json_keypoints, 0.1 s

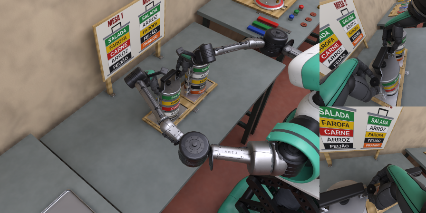R 617 38 238, 22 27 -94, 75 -66 -1, 9, tips 9 30 123, 17 63 125, 7 45 63, -10 43 56, -22 41 51. L 622 177 237, -25 -24 -94, -67 74 -1, 10, tips 16 -29 124, 15 -63 125, 6 -45 63, -10 -43 56, -22 -42 51. Base. Camera 36 869 1201, 41 -50 -76, -77 -64 0
{"right": {"points": [591.2, 5.1, 350.4, 606.6, 47.1, 238.1, 628.4, 28.1, 237.7], "thumb": [8.8, 30.1, 122.7], "index": [16.8, 63.1, 125.3], "middle": [6.8, 44.8, 62.7], "ring": [-10.3, 43.0, 56.2], "little": [-21.8, 41.4, 51.2]}, "left": {"points": [652.7, 205.9, 349.1, 612.2, 188.4, 236.4, 632.3, 166.3, 236.6], "thumb": [15.9, -28.7, 124.3], "index": [15.3, -62.6, 125.0], "middle": [6.4, -44.6, 62.9], "ring": [-10.3, -43.3, 56.0], "little": [-22.1, -41.9, 51.1]}, "base": [0.0, 0.0, 0.000]}

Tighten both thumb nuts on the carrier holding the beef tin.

{"right": {"points": [592.0, 4.2, 350.0, 610.2, 43.3, 237.5, 625.6, 30.5, 237.3], "thumb": [29.6, 68.4, 104.2], "index": [23.8, 26.0, 106.1], "middle": [6.8, 44.6, 63.1], "ring": [-10.7, 42.6, 55.7], "little": [-21.3, 41.1, 51.8]}, "left": {"points": [652.9, 205.1, 350.2, 615.6, 184.4, 237.6, 628.9, 169.5, 237.7], "thumb": [14.0, -58.7, 111.3], "index": [21.1, -32.8, 110.1], "middle": [6.3, -44.7, 62.9], "ring": [-10.7, -42.8, 55.4], "little": [-21.7, -41.9, 51.2]}, "base": [-0.1, -0.1, 0.000]}
